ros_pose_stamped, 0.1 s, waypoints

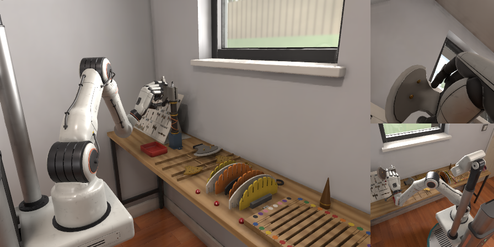R 634 474 295, 100 0 1, -1 0 100, 47, tips 21 19 176, 21 114 178, 9 62 105, -14 57 93, -31 55 82. Base. Camera -50 -785 555, 51 81 -29, 84 -55 -4
pose: {position: {x: 0.6345, y: 0.4740, z: 0.2953}, orientation: {x: 0.499, y: 0.497, z: 0.503, w: 0.501}}
gripper: {position: 0.0471}
thumb: {thumb_x: 0.0212, thumb_y: 0.0193, thumb_z: 0.1764}
index: {index_x: 0.0214, index_y: 0.1137, index_z: 0.1776}
middle: {middle_x: 0.0089, middle_y: 0.0616, middle_z: 0.1050}
ring: {ring_x: -0.0143, ring_y: 0.0573, ring_z: 0.0929}
little: {little_x: -0.0306, little_y: 0.0553, little_z: 0.0820}
base: {forward: 0.0000, left: 0.0000, turn_left: 0.000}

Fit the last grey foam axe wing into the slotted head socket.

pose: {position: {x: 0.6100, y: 0.4745, z: 0.2959}, orientation: {x: 0.499, y: 0.496, z: 0.503, w: 0.501}}
gripper: {position: 0.0473}
thumb: {thumb_x: 0.0210, thumb_y: 0.0191, thumb_z: 0.1764}
index: {index_x: 0.0215, index_y: 0.1145, index_z: 0.1776}
middle: {middle_x: 0.0089, middle_y: 0.0615, middle_z: 0.1056}
ring: {ring_x: -0.0144, ring_y: 0.0574, ring_z: 0.0935}
little: {little_x: -0.0295, little_y: 0.0556, little_z: 0.0844}
base: {forward: -0.0006, left: 0.0007, turn_left: 0.000}
